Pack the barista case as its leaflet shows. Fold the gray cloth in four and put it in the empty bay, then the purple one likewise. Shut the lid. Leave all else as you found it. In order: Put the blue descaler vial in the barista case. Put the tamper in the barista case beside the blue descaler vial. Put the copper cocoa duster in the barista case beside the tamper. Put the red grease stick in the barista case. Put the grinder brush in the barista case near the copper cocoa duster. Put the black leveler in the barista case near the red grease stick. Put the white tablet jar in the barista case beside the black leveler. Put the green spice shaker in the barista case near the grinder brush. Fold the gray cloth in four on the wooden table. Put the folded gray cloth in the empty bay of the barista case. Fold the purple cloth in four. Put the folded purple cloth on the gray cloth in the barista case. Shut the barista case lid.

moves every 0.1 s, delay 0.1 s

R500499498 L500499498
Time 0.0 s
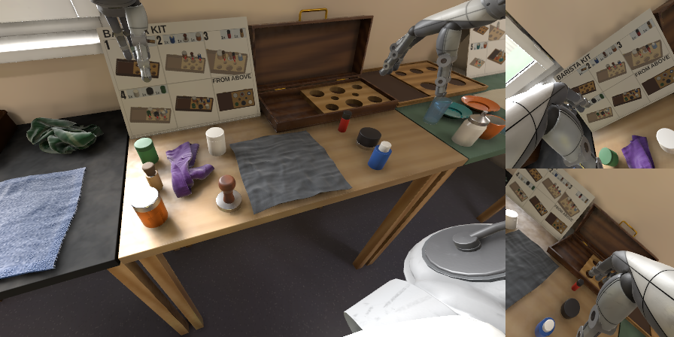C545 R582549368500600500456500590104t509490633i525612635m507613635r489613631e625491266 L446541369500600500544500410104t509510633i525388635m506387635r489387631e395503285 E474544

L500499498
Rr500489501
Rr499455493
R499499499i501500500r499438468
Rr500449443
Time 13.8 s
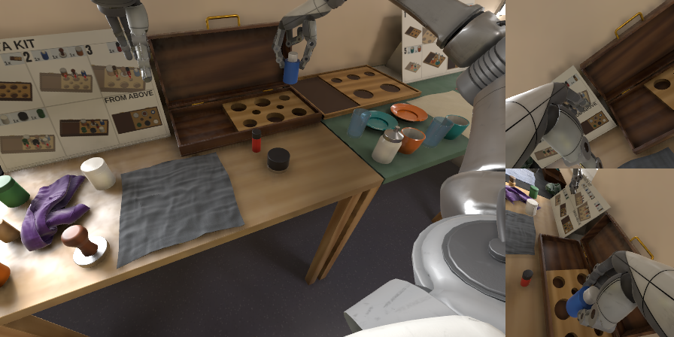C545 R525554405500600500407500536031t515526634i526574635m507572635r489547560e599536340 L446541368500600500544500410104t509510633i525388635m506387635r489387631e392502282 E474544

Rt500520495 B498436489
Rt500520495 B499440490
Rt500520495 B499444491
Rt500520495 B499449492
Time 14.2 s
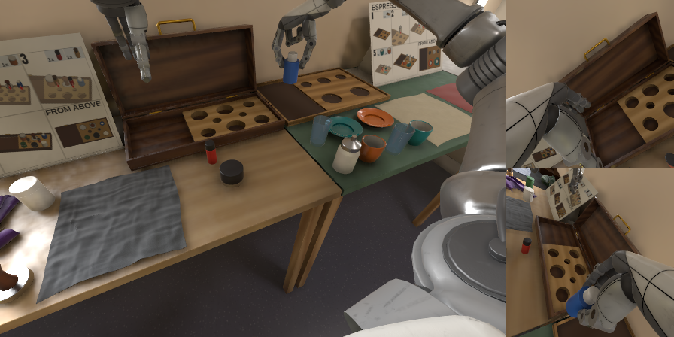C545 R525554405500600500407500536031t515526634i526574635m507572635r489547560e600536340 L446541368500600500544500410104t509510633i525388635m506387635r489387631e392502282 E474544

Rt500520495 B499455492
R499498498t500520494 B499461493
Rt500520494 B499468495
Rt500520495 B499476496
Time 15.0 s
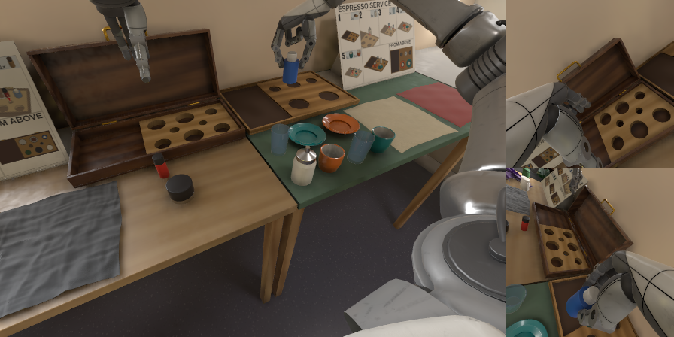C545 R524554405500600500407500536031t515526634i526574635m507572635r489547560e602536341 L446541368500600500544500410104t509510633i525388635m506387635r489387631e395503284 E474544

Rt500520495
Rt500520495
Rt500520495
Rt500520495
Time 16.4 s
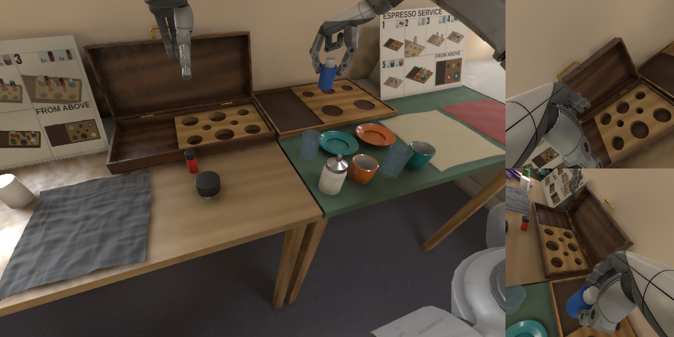C544 R557554397500600500415500553031t515526634i526574635m507572635r489547560e622536320 L473542376500600500526500403104t509510633i525388635m506387635r489387631e407503303 E485544

Rt500520495 E613492
Rt500520495 E585494
Rt500520495
Rt500520495
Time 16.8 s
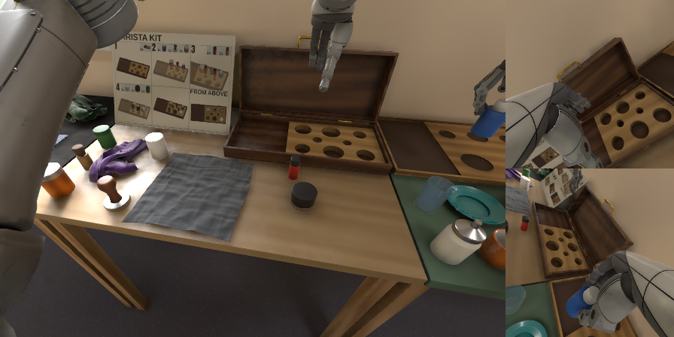C542 R629555351500600500449500586031t515526634i526574635m507572635r489547560e650537252 L544542371500600500478500402104t509510633i525388635m506387635r489387631e452503337 E513542

Rt500520495
Rt500520495
Rt500520495
Rt500520495
Rt500520495
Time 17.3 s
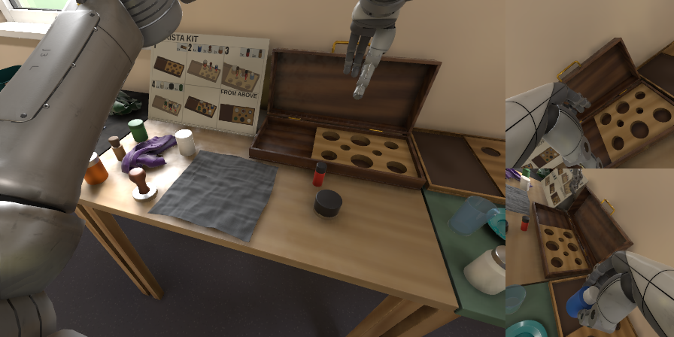C542 R638555340500600500456500590031t515526634i526574635m507572635r489547560e651537241 L555542367500600500471500404104t509510633i525388635m506387635r489387631e460504340 E517541

Rt500520495
Rt500520495 Lr500505501
Rt500520495 Lr499529498
Rt500520495 Li501500500r499563474
Rt499520495 Lr500560447
Rt499520495 Lr506532450
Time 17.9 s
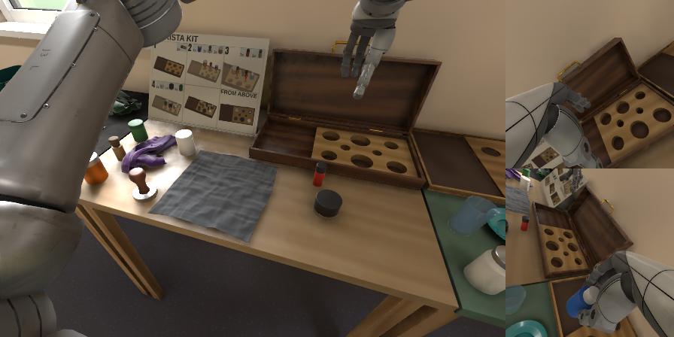C542 R638555340500600500456500590031t515526634i526574635m507572635r489547560e651537241 L555542367500600500471500404104t509510633i525388635m506387635r484441616e460504340 E517541

Rt499520495
Rt499520495 Lr500501492
Rt499520495 Lr500500494
Rt499520495m500492498 L497499499r500499495
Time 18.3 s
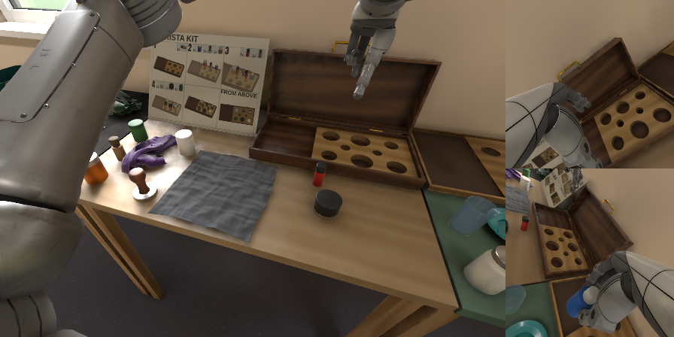C542 R638555340500600500456500590031t515526634i526574635m507572635r489547560e651537241 L555542367500600500471500404104t509510633i526388635m506387635r490458575e460504340 E517541

Rt499520495 L494500499
Rt499520495 L490500499t500499500i500501500m500501500
Rt499520495m500492497 L483501498
Rt499520495 L476501497t500498501i500502501m500502500
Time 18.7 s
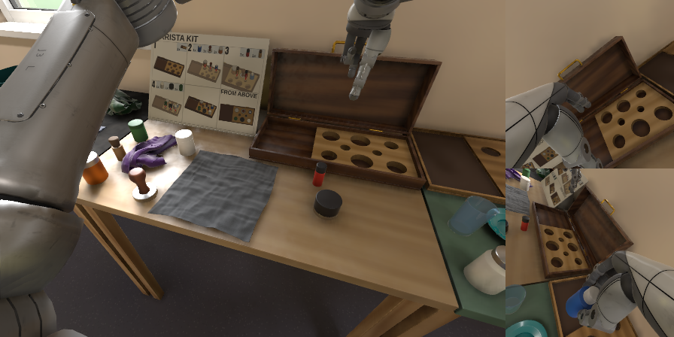C542 R637555340500600500456500590031t515526634i526574635m507572636r489547560e651537241 L552543367500600500471500404104t509509633i526389635m506388635r490457571e458504341 E517541

Rt499520495 L469502497
Rt499520495 L463503497t500497500i500503500m500502500
Rt499520495 L457505497t500493502i500503501m500503501
Rt499520495 L453506497t500502500i500499500m500501500
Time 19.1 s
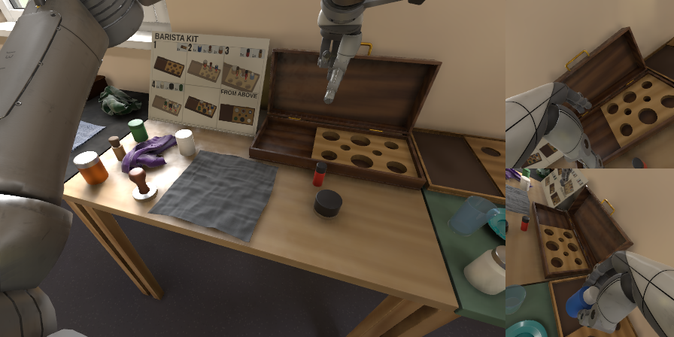C542 R638555340500600500456500590031t514526634i526574635m507572636r489547560e651537241 L539544366500600500471500404100t509507634i526392636m506390635r490457571e446504342 E517541

Rt499520495 L451505496t500501500i500502500m500503500
Rt499520495 L451505496t500501499i500502499m500504499
Rt499520495 L452505496t501496500i500502499m500504500
Rt499520495 L452505496i500503500m500504500
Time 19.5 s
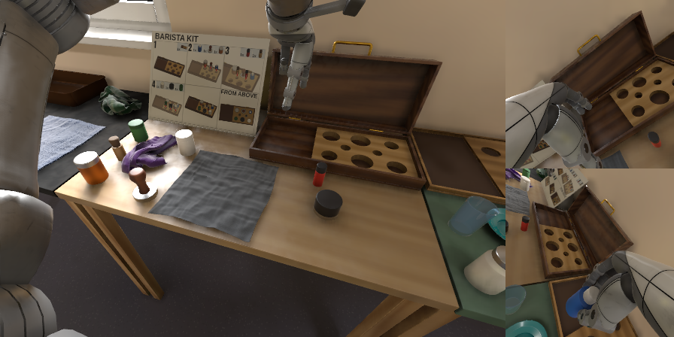C542 R638555340500600500456500590031t514526634i526574635m507572636r489547560e651537240 L519547365500600501471501404095t509506634i526394636m506394635r490457571e427506340 E517541

Rt499520495 L451505496t501496500i500504500
R498499500t499520495 L451505496t501496500i500505500m500504500
R496499503t499520495 L452505496t501496500
R494499507t499520495 L452505496t500490501i500504501m500506500r500500499
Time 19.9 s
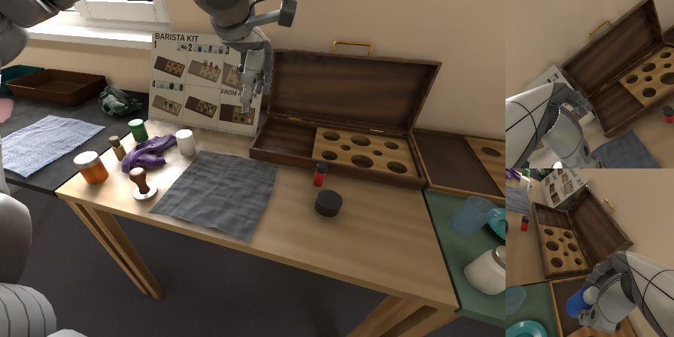C542 R638555341500600500456500590031t514526634i526574635m507572636r489547560e652537241 L499550363500600500471500404085t510500634i526399635m506399635r490457571e407510334 E517541

R491500512t499520495 L452506497t500501500i500501500m500501500r499500500
R487501518t499520495 L451506497t500500499i500503500m500503500r500500501
R482501524t499520495 L451505496t500501499i500499499m500501500r500500501e460505467
R479502529t499520495 L451505496t500487500i500505500m500508499r500500498
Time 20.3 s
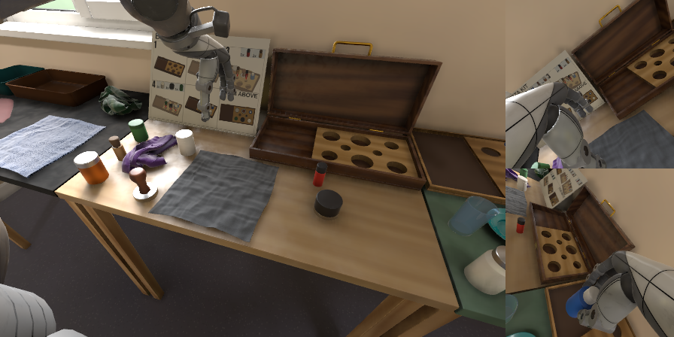C542 R634556347500600500456500590031t514526634i526574635m507572636r489547560e650538246 L479552362500600500471500404079t511497634i526402636m506402635r489457571e388514323 E517541

R476503534501500500500t499520495 L452506495t500499500i500501500m501501500r500500499
R474503537t499520495 L453507494t500499500i500503500m501502500r500500501
R473503539t499520495 L455510491t500499500m500501500r500500501
R473503539501500501500t499520495 L457513488t501486499i500506500m500507499r500500499
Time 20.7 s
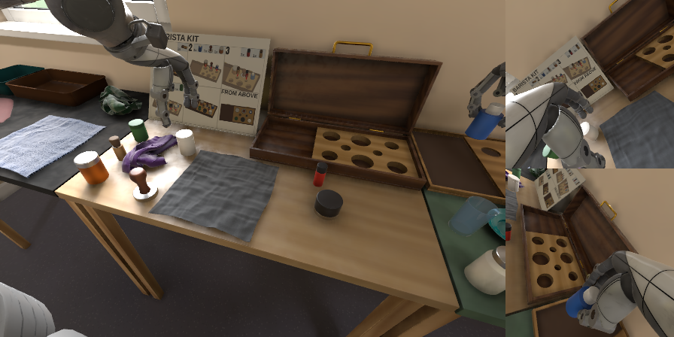C542 R624558362500600500456500590031t514526634i526574635m507572636r489547560e646538260 L459555360500600500471500404071t511493634i525405635m507406635r489457571e372516306 E517541

R474504538t499520495 L459515484t500499500i500502500m500502500r500500501
R475506537t499520495 L462516481t500500499i500504500m500503501r500500501
R476511535t499520495 L467516481t500496500i500503500m500502500r500499500
R478517531t499520495 L472514484t501483499i500507500m500507499r500500497
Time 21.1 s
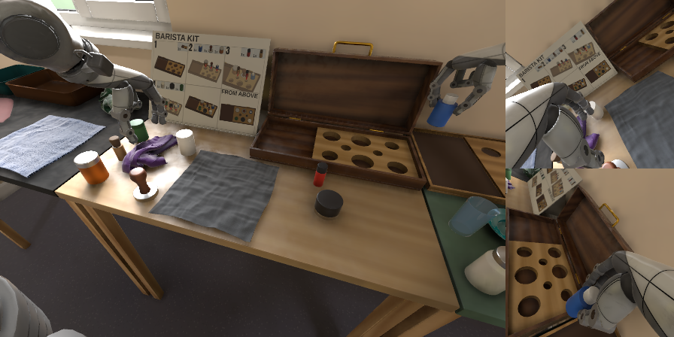C542 R613560379499600500456499590031t514526634i526574635m507572636r489547560e637539276 L442562353500600500471500404062t512488634i525409635m507411635r489457572e361517286 E517541

R482523526t499520495 L477511487t500499500i500502500m500502500r500501500
R487527520t499520495 L483508490i500501500r500500501
R491526513t499520495 L489505493
R495523507t499520495 L494502496
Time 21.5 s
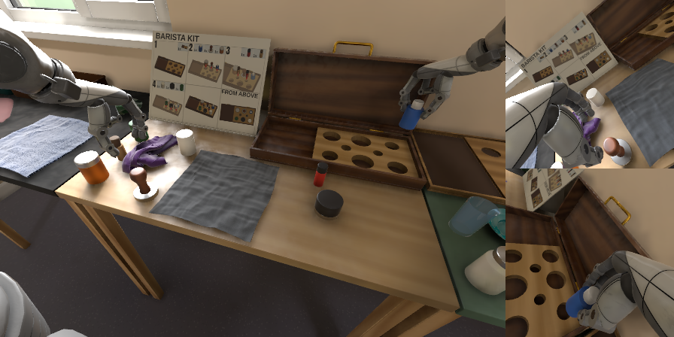C542 R606570389499600500456499590031t514526634i526574635m507572636r489547560e630542286 L434567348500600500471500404054t513484634i525413635m507414635r489457571e358516271 E517541

R497521504t499520495
R499520501t499520495
R500520499t499520495
R501517498t499520495
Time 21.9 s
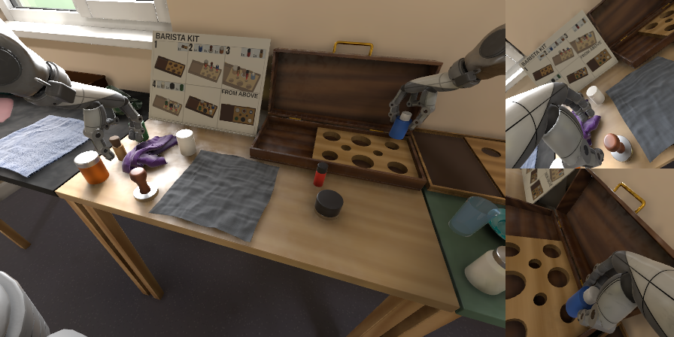C542 R604580391499600501456499590031t514526634i526574635m507572636r489547560e629548287 L432568348500600500471500404056t513485634i525413635m507413635r489456571e357516268 E517541

R501513499t499520495 L500499498
R500507499t499520495
Rt499520495
Rt499520495
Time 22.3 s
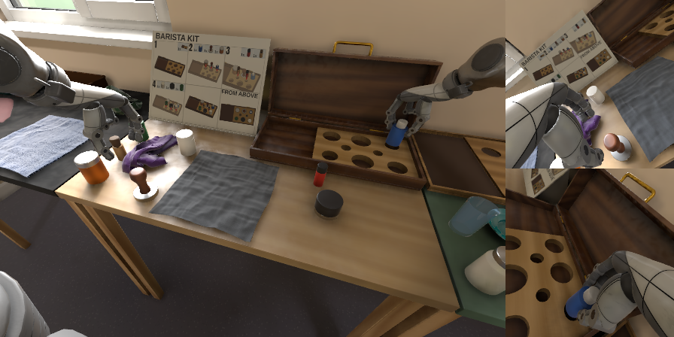C542 R604585391499600501456499590031t514526634i526574635m507572636r489547560e629551287 L432568348500600500471500404056t513485634i525413635m507413635r489456571e357516268 E517541

Rt499520495
Rt499520495
Rt499520495
Rt499519495
R502500498t499519495
Rt499520495 L501498498
Rt499520495i499490497
Rt499520495
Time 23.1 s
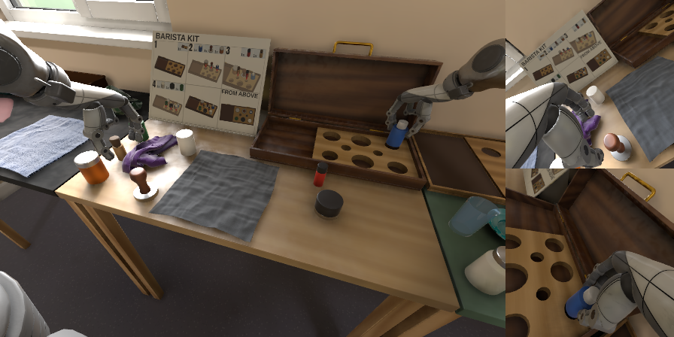C542 R605585391499600501456499590031t514526634i526574635m507572636r489547560e629551286 L432568348500600500471500404056t513485634i525413635m507413635r489456571e357516268 E517541

Rt499519495
Rt499519495
Rt499520495
R501500499t500520495
R501502499t500519495
R501503500t500519495
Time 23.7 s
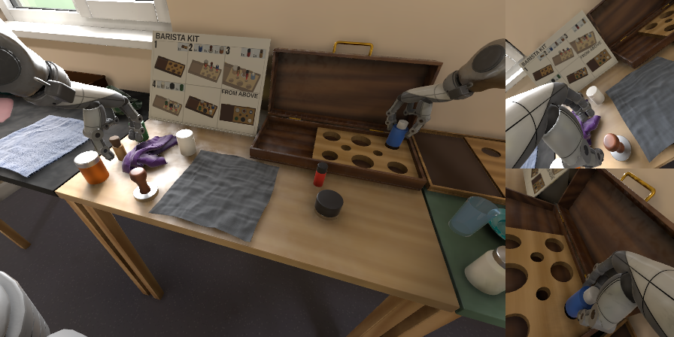C542 R605585391499600501456499590031t514526634i526574635m507572636r489547560e629551287 L432568347500600500471500404056t513485634i525413635m507413635r489456571e357516268 E517541

R500502500t500519495
R500501499t500520495
Rt500520495
Rt500519495
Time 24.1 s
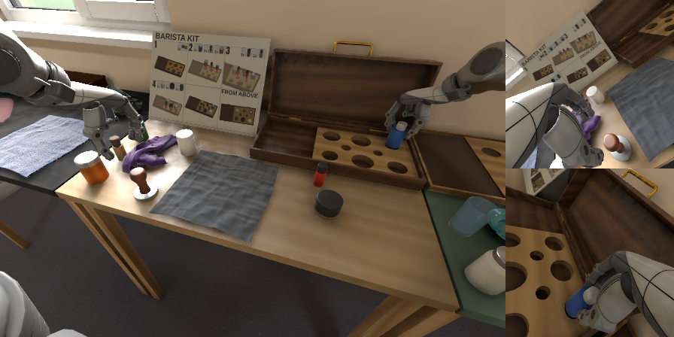C542 R605587392499600501456499590031t514526634i526574635m507572636r489547560e629552287 L432568347500600500471500404056t513485634i525413635m507413635r489456571e357516268 E517541

Rt500519495
Rt500519495
Rt500520495
R501499499t500520495
Rt500519495
Rt500519495m499491497
R501499499t500519495
R501501499t500520495
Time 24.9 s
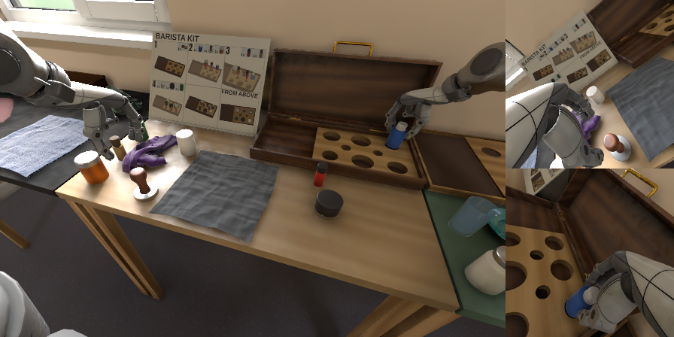C542 R605587392499600501456499590031t514526634i526574635m507572636r489547560e629552287 L432568347500600500471500404056t513485634i525413635m507413635r489456571e357516268 E517541

R500503499t500520495m500492497
R500504499t500519495
R500504499t500519495
R500504499t500519495
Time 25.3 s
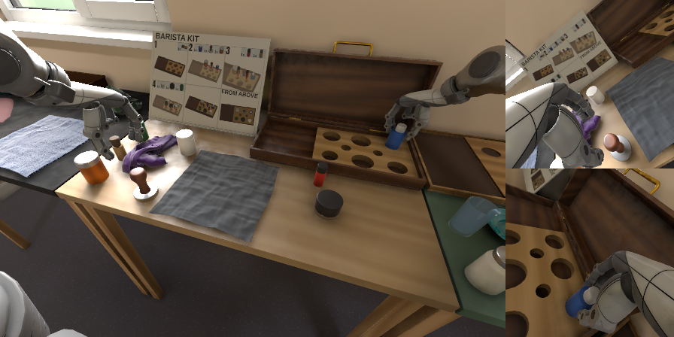C542 R605589392499600501456499590031t514526634i526574635m507572636r489547560e629553287 L432568347500600500471500404056t513485634i525413635m507413635r489456571e357516268 E517541

R500504499t500520495
R500504499t500520495
R500504498t500519495
R500504498t500519495
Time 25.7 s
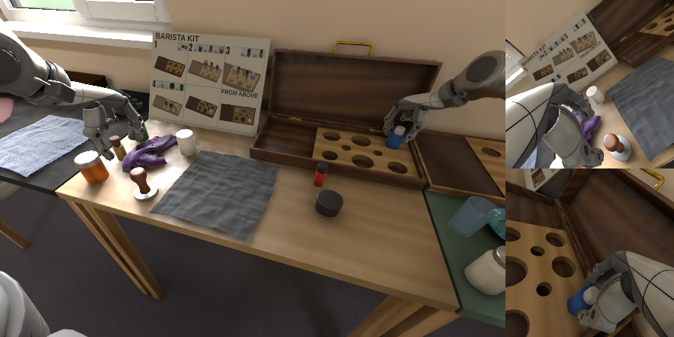C542 R605591392499600501456499590031t514526634i526574635m507572636r489547560e629554287 L432568347500600500471500404056t513485634i525413635m507413635r489456571e357516268 E517541

R501504499t500519495
Rt500520495
Rt500519495
Rt500519495
Rt500519495
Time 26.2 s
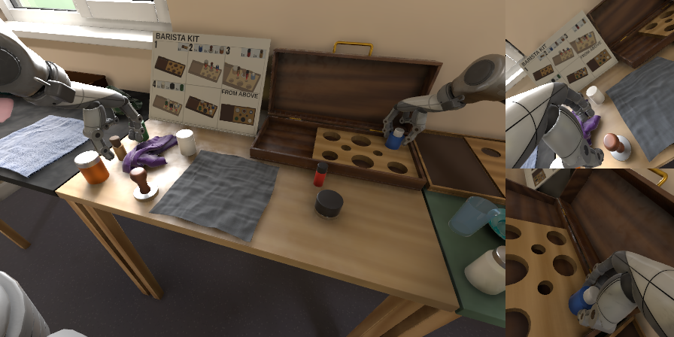C542 R605592392499600501456499590031t514526634i526574635m507572635r489547560e629555287 L432568347500600500471500404056t513485634i525413635m507413635r489456571e357516268 E517541

R500501499t500517496i499491498m500493497
Rt500507499i499496499m500497499
Rt500499500i500501500m500500501
Rm500501500
Ri500501500
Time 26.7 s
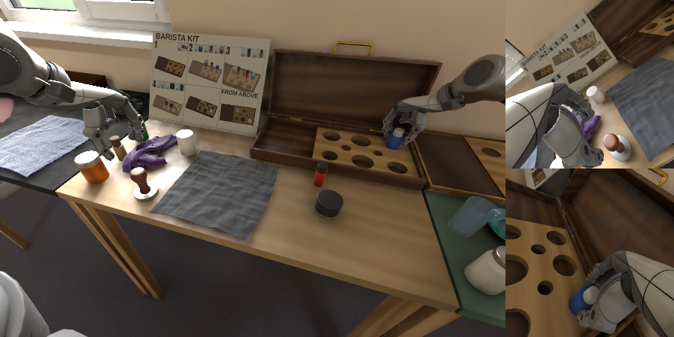C542 R605592392499600501456499590034t514524634i526575635m507573636r489547560e629555287 L432568348500600500471500404056t513485634i525413635m507413635r489456571e357516268 E517541

Rt500499500i500501500m500501500
Rt500498500i500502500m500502500
Rt499494500i500506500m500507500r500499502
Rt499493500i500508500m500511500r500499505
Rt499495500i499506500r500499506
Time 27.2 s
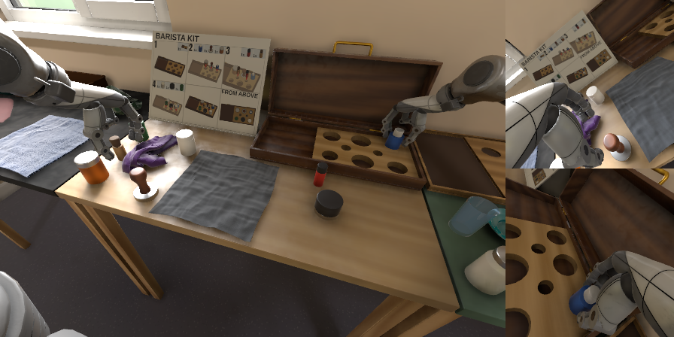C542 R605593392499600501456499590040t514521634i527578635m507576636r489546561e629555287 L432568347500600500471500404056t513485634i525413635m507413635r489456571e357516268 E517541

Rt500498500i499503500r500499506
Rr500499505
Rr500498504
hold
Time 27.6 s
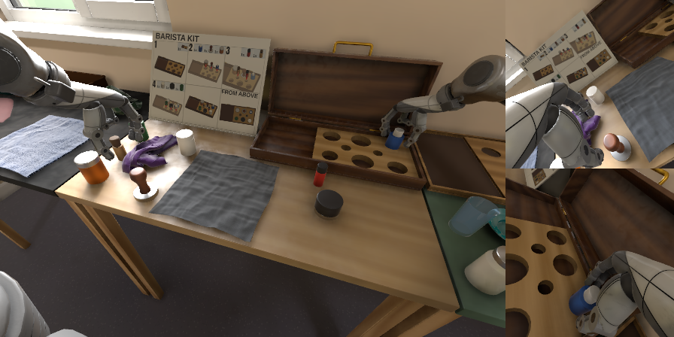C542 R605593392499600501456499590052t513516634i526584635m507585636r489545568e629555287 L432568347500600500471500404056t513485634i525413635m507413635r489456571e357516268 E517541

hold
Rr500500501
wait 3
R501496498
R501493498
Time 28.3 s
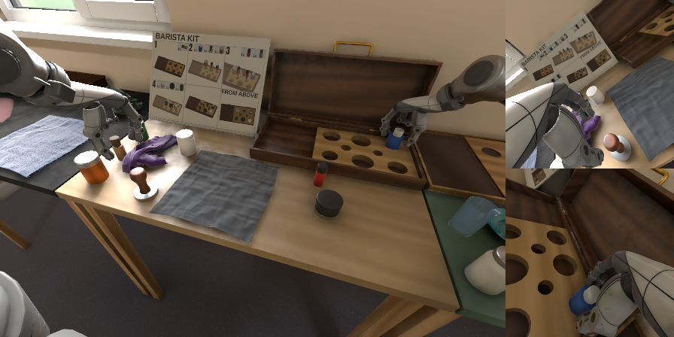C542 R605592392499600501456499590052t513516634i526584635m507585636r489543571e629555287 L432568347500600500471500404056t513485634i525413635m507413635r489456571e357516268 E517541

R500486499
R500480499
R500474498
R501470496
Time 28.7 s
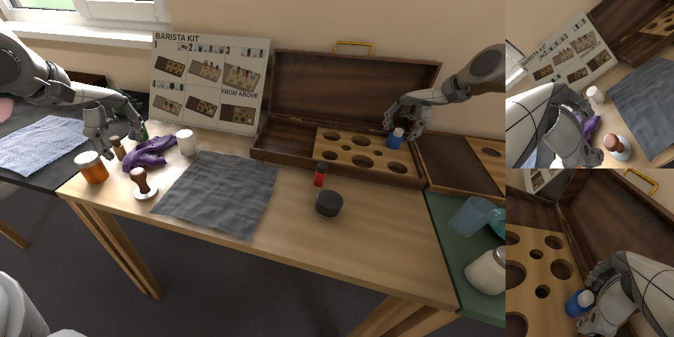C542 R605586392499600501456499590052t513516634i526584635m507585636r489543571e629552287 L432568347500600500471500404056t513485634i525413635m507413635r489456571e357516268 E517541

R503470492
R505472486
R509477477 L500501499
R514479468500500499500 L500504499
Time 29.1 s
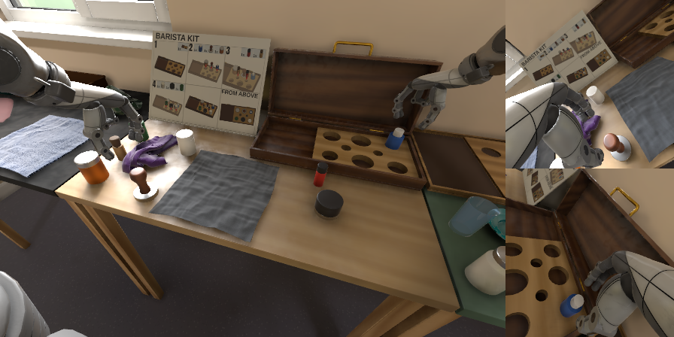C542 R607574388499600501456499590052t513516634i526584635m507585636r489543571e631546285 L432568347500600500471500404056t513485634i525413635m507413635r489456571e357516268 E517541

R517481461 L501509498
R518481458 L501514498
R517482457 L501519499
R517483458 L500523500
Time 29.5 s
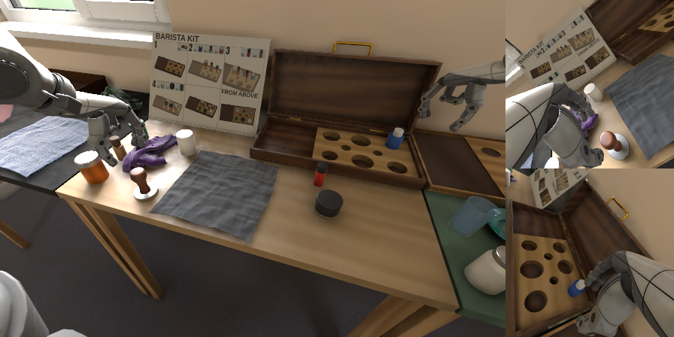C542 R614566372500600502456499590052t513516634i526584635m507585636r489543571e640542272 L432573348500600500471500404056t513485634i525413635m507413635r489456571e357516268 E517541

R516485461 L500524500
R515486465498500500500 L500524499
R512487471 L500522499
R509490477 L500519499
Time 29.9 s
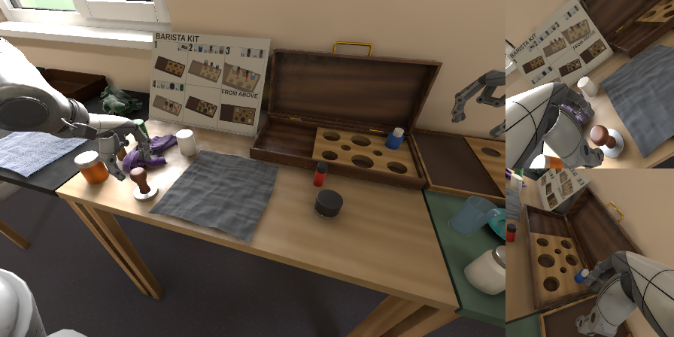C542 R620560357501600501456499590052t513516634i526584635m507585636r489543571e647539258 L433583348500600500471500404056t513485634i525413635m507413635r489456571e358516270 E517541

R506493483 L500513499
R504495489 L500509499
R502497494
hold
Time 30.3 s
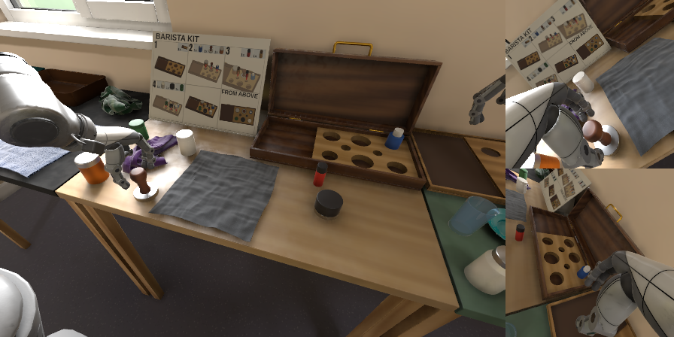C542 R622558351501600500456500590052t513516634i526584635m507585636r489543571e649538251 L433589348500600500471500404056t513485634i525413635m507413635r489456571e358517272 E517541

L500499499
hold
Lt500499500i500501500m500501500
Lt501495500i500505500m500504500
Lm500505500
Lt501496500i500505500m500505500
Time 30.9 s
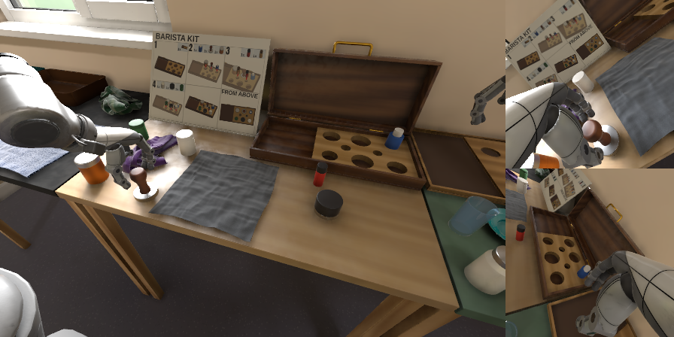C542 R623558351500600500456500590052t513516634i526584635m507585636r489543571e649538251 L433589348500600500471500404050t513482634i525416635m507416635r489456571e358517272 E517541

Lt500497500i500505500m500505500
Lt500497501i500505500m500505500
Lt500497501i500505500m500505500
Lt501496500i500505500m500505500
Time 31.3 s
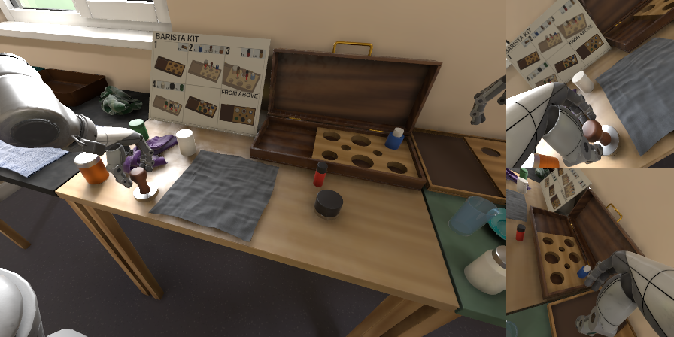C542 R623558351500600500456500590052t513516634i526584635m507585636r489543571e649538251 L433589348500600500471500404040t514478634i525422635m507423635r489456571e358517272 E517541

Lt501495500i500505500m500505500
Lt501495500i500505500m499500500
Lt500499500i500503500m500499500
Lt500493499i500504499m500504499r500500499
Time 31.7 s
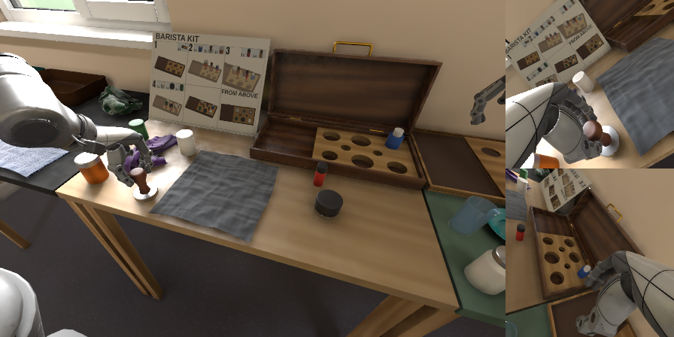C542 R623558351500600500456500590052t513516634i526584635m507585636r489543571e649538251 L433589348500600500471500404033t514475635i526427636m506425635r489456571e358517272 E517541

Lt501486497i499507498m500508498r500500497
Lt501487497r500500497
Lt501485496i499508498m500507498r500500497
Lt501485496r500500497
Lt501485496r500500497
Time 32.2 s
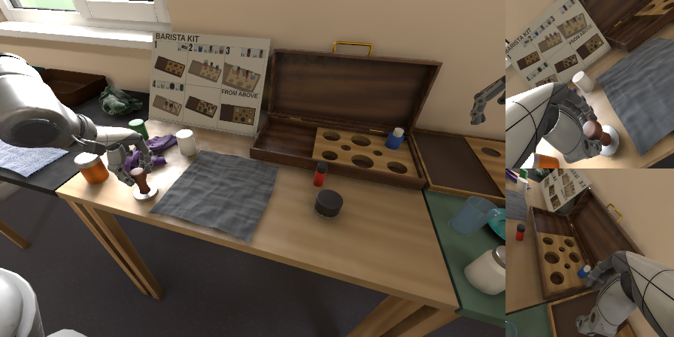C542 R623558351500600500456500590052t513516634i526584635m507585636r489543571e649538251 L433589348500600500471500404030t515473634i526427636m507427635r489456568e358517272 E517541

Lt501484496i498509497m500508497r500500497
Lt501484496r500499497
Lt501483495r500499497
L500496499t501483495r500499497
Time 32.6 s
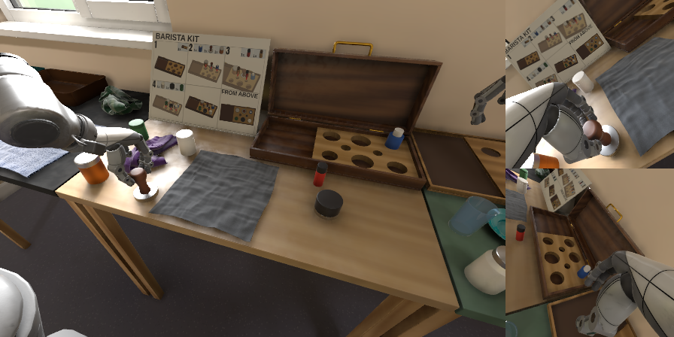C542 R623558351500600500456500590052t513516634i526584635m507585636r489543571e649538251 L433589348500600500471500404030t515473634i526427635m507427635r489456564e358517272 E517541

L500493499t501482495
L500486499t501482495i499510498r500499498
L500479499t501481495m499509497e498504498
L500471499t501479494i498511497r500499499e498503497
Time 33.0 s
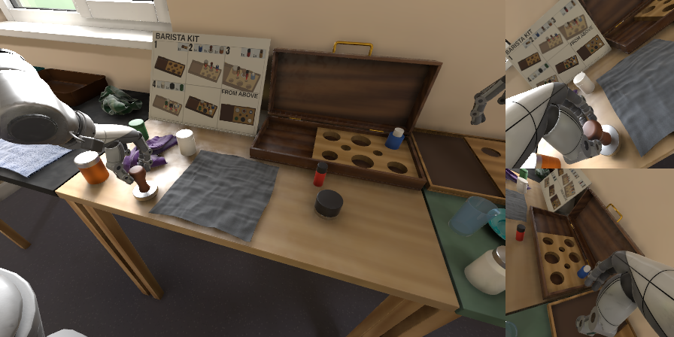C542 R623558351500600500456500590052t513516634i526584635m507585636r489543571e649538251 L433586348500600500471500404029t515473634i526427635m507427635r489455561e358516271 E517541

L500465500t501479494m500510497
L504463501t501479494
L511463502t501479494i499511497
L521469506500501500500t501479494
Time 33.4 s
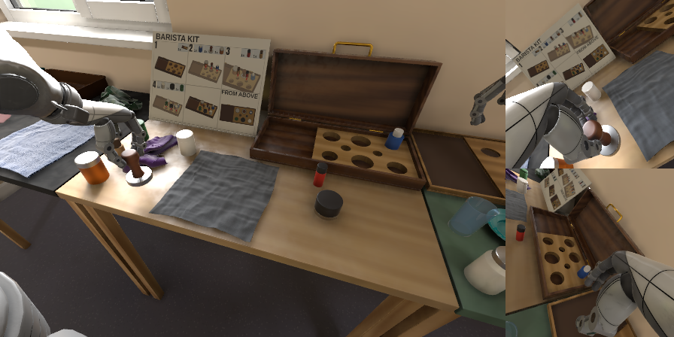C542 R623558351501600500456500590052t513516634i526584635m507585636r489543571e649538251 L433573348500600500471500404029t515473634i525428635m507428635r489454560e357517270 E517541

L531478509t501479494
L540488513500502500500t501479494
L547495515t501479494
L550499515500502500500t501479494
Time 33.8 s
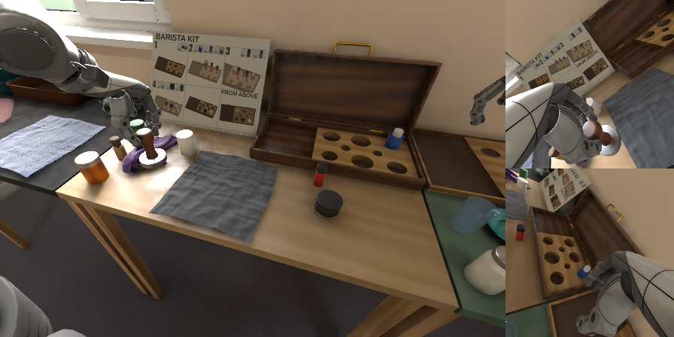C542 R623558351501600500456500590052t513516634i526584635m507585636r489543571e649538251 L445564352500600499469499405029t515473634i526428635m507428635r489454560e361517286 E517541

L550499515501502500500t501479494
L550498515501502500500t501479494
L550498515501502500500t501479494e540498550
L550499515501502500500t501479494e542497545
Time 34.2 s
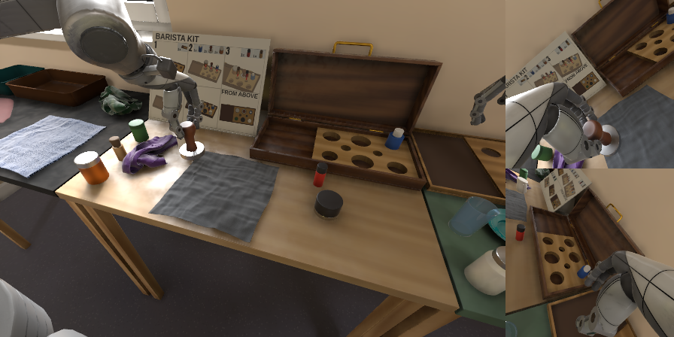C542 R622558350501600500456500590052t513516634i526584635m507585636r489543571e649538251 L466564359499600499467499406029t515473634i526428635m507428635r489454560e374518311 E517541

L550498515501502499500t501479494
L549498515500502499500t501479494
L549499515500502500500t501479494
L549499515501502500500t501479494
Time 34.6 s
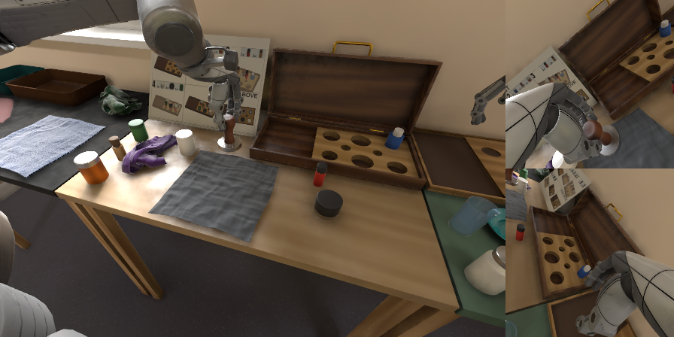C542 R622558350501600500456500590052t513516634i526584635m507585636r489543571e649537251 L488564366499600499464499407029t515473634i526428635m507428635r489454560e392517328 E517541

L549499515501502499500t501479494
L548499515501502499500t501479494
L548499515501502499500t501479494
R499499499 L549498516501502499500t501479494
